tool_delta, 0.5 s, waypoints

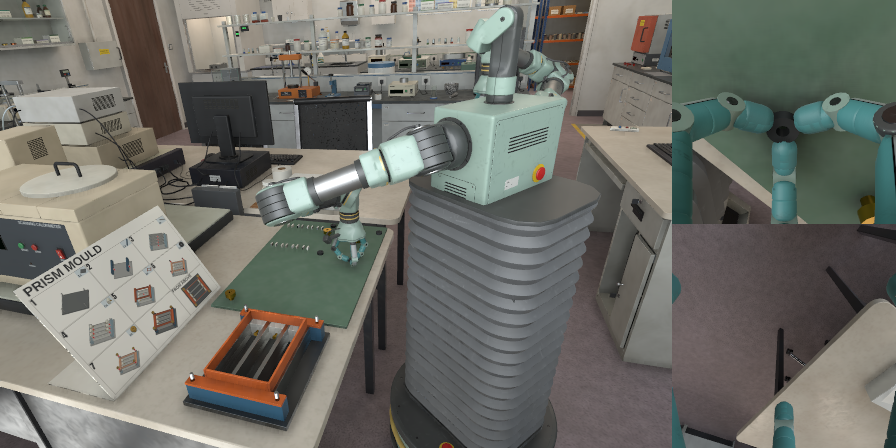R 491 319 1374, 0 100 0, -98 0 22, 142, tips 0 -82 147, 71 41 147, -71 41 147. L 10 677 1089, 0 100 0, -93 0 36, 17, tips 0 16 132, 15 -8 132, -15 -8 132. Base. Camera 692, -3 44 90, 100 6 0

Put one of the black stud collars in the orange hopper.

R501500500 L668597455500500500485t500498499i496502498m504502498 B500500500
